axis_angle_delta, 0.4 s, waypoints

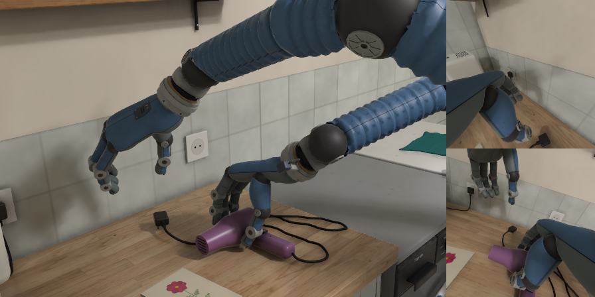R 819 362 957, 21 27 -94, 98 -5 20, 72, tips 27 23 198, 37 121 200, 7 121 199, -22 122 193. L 971 519 1110, 36 -19 -91, -47 -88 0, 85, tips 26 -20 198, 37 -130 200, 7 -131 200, -22 -131 194. Camera 60 1062 1493, 71 -63 -31, -68 -73 -5

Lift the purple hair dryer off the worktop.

right position: -0.2 -0.1 0.2; rotation: 0.62 -0.33 -0.71 0.1; gripper: 5.7; thumb: 0.1 3.4 -0.6; index: 0.0 -1.9 -0.3; middle: 0.0 -1.1 -0.3; ring: 0.0 -0.3 0.0
left position: 0.0 0.0 0.0; gripper: 8.5; thumb: 0.0 0.1 0.0; index: 0.0 0.0 0.0; middle: 0.0 -0.1 0.0; ring: 0.0 0.1 0.0
